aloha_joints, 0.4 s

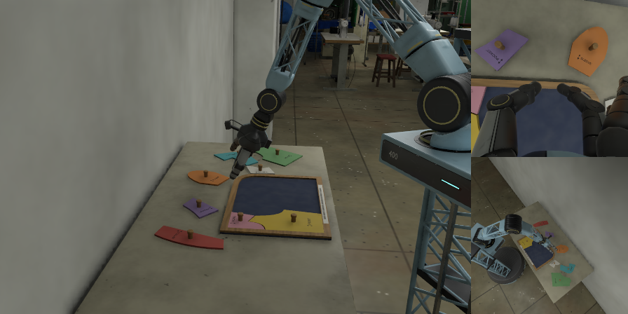R joints 69 42 13 121 -24 -5 77, 444 -528 93, 35 -25 -91, -42 -90 9, 29, tips 0 -28 176, 30 125 157, 0 25 178, -30 125 156. Torso joints 580. Camera 941 917 681, -31 -89 -34, -95 32 1
[1.197, 0.727, 0.219, 2.114, -0.420, -0.095, 1.349, 0.19, 0.000, -0.028, 0.176, 0.030, 0.125, 0.157, 0.000, 0.025, 0.178, -0.030, 0.125, 0.156, 0.580]

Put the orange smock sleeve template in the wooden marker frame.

[1.477, 0.841, 0.507, 1.970, -0.618, 0.097, 1.171, 0.19, 0.000, -0.028, 0.176, 0.030, 0.125, 0.157, 0.000, 0.025, 0.178, -0.030, 0.125, 0.156, 0.580]
